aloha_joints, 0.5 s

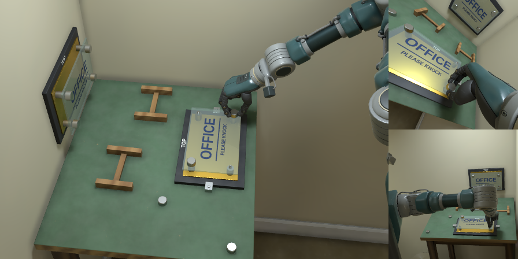R joints 68 121 -107 110 69 -16 27, 260 -566 908, 1 1 -100, 93 -36 1, 16, tips 16 30 124, 24 62 126, 6 61 126, -11 42 56, -22 42 51. Torso joints 746. Base. Camera 597 399 1919, -15 -67 -73, -98 21 1
[1.181, 2.110, -1.864, 1.926, 1.203, -0.281, 0.465, 0.17, 0.016, 0.030, 0.124, 0.024, 0.062, 0.126, 0.006, 0.061, 0.126, -0.011, 0.042, 0.056, -0.022, 0.042, 0.051, 0.746, 0.000, 0.000, 0.000]

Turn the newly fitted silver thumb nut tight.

[1.427, 2.155, -1.976, 2.003, 0.853, -0.546, 0.903, 0.02, 0.017, 0.045, 0.119, 0.022, 0.051, 0.122, 0.006, 0.051, 0.122, -0.010, 0.043, 0.056, -0.021, 0.041, 0.051, 0.746, 0.000, 0.000, 0.000]
